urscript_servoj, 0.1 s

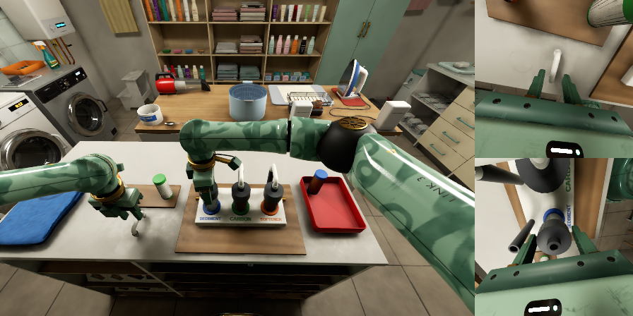R joints 88 -6 -98 72 116 -97 12, 437 92 136, 0 0 -100, -100 -10 0, 68. L joints 82 67 -103 114 98 -83 74, 382 329 76, 0 0 -100, -1 -100 0, 35. Torso joints 409. Base. Head 0 45. Camera 125 1 589, 71 0 -71, 1 -100 0
servoj([1.5332, -0.1026, -1.7179, 1.2529, 2.0220, -1.6881, 0.2108]) # right
rq_move(97) # right
servoj([1.4264, 1.1675, -1.8052, 1.9924, 1.7137, -1.4400, 1.2877]) # left
rq_move(175) # left
set_torso([0.409])
set_base([0.000, 0.000, 0.0000])
set_head([0.0070, 0.7859])

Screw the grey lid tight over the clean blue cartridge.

servoj([1.4814, -0.1048, -1.6489, 1.2424, 1.9844, -1.7711, -0.2921]) # right
set_base([0.000, 0.000, 0.0003])
set_head([0.0052, 0.7864])
